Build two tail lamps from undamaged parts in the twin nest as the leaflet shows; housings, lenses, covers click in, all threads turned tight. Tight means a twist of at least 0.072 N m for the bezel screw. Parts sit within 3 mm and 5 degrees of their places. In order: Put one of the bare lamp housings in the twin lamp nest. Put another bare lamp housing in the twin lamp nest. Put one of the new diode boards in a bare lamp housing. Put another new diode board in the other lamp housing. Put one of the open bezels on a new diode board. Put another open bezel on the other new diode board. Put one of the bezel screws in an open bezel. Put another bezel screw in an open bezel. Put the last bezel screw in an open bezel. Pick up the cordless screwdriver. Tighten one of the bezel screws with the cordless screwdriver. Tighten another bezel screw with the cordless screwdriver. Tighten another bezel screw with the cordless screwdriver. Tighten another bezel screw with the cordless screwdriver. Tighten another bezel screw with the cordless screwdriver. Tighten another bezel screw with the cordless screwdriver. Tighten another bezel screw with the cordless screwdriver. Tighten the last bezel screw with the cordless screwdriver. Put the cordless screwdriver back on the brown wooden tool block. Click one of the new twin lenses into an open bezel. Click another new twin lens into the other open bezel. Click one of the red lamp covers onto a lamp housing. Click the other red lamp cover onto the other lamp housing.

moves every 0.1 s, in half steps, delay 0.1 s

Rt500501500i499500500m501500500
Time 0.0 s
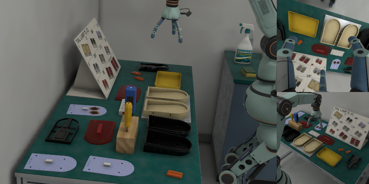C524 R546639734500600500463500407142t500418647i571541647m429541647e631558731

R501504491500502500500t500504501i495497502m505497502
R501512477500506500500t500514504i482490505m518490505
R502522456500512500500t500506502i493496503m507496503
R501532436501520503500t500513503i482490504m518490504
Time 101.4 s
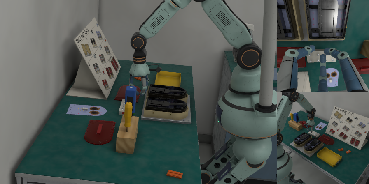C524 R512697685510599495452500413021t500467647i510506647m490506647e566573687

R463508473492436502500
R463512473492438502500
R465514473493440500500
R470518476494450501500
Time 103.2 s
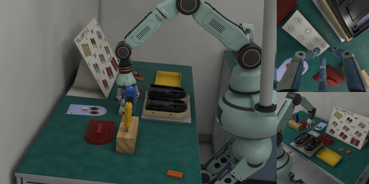C524 R499705675513599494523491403029t500488647i520512647m472516651e556585683

Rm474515499
Rm474515496
Rm474515493
Rm475514490
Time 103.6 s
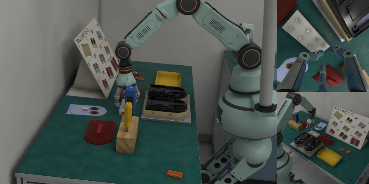C524 R499705675513599494523491403049t500495645i521513647m442534650e556585683

Rm475514487
Rm477513485
Rm481511485
Rm486508488
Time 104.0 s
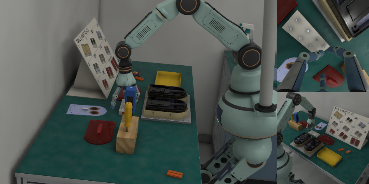C524 R499705675513599494523491403070t500496645i521513647m413550636e556585683

hold
hold
hold
hold
R500506500
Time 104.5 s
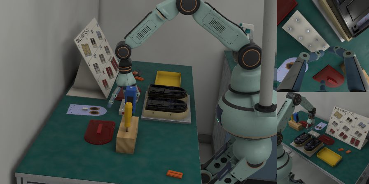C524 R499705675513599494523491403078t500496645i521513647m403556627e556585683

R500512500
R500512500
R500510500
R500506500
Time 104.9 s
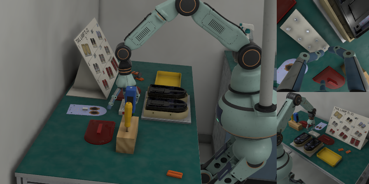C524 R499707675513599494523491403078t500496645i521513647m403556627e555586683

R500504500
hold
hold
hold
R500510500
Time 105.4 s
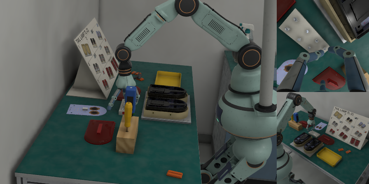C524 R499708675513599494523491403078t500496645i521513647m403556627e554586683

R500520500
R498522499
R498516499
R500510500
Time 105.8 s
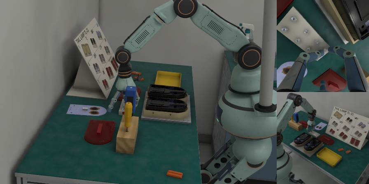C524 R499712675513599494523491403078t500496645i521513647m403556627e553589682

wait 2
Rt500499501
Ri499499501
Rt500498501i499499500
R500500500i499499500
Rt500497501
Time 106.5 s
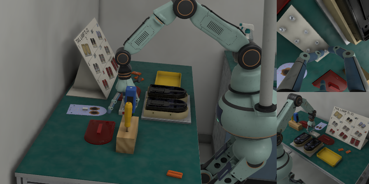C524 R499712675513599494523491403078t500495645i520512647m403556627e553589682

Rt500498501i499499501
Ri499499501
Ri499499500
Ri499499500
Rt500499500
Rt500499500i499500500
Rt500501500i499500500
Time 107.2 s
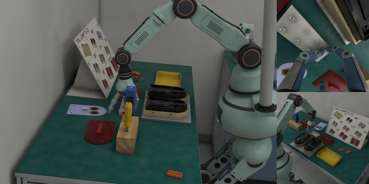C524 R499712675513599494523491403077t500494645i519511648m403556627e553589682

hold
Rt500502500
Ri499499501
Rt500500499
